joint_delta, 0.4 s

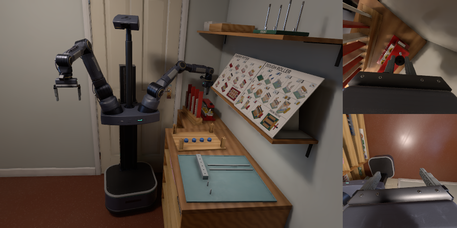R joints -11 1 -29 93 -19 81 -16, 362 -399 350, 0 0 -100, 0 -100 0, 110. L joints -49 -45 -126 43 -34 83 104, -130 762 211, 0 0 -100, -34 94 0, 26. Torso joints 575. Base. Camera 1693 -185 772, -88 29 -37, 29 96 7

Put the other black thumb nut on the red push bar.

L496481496515491469507493
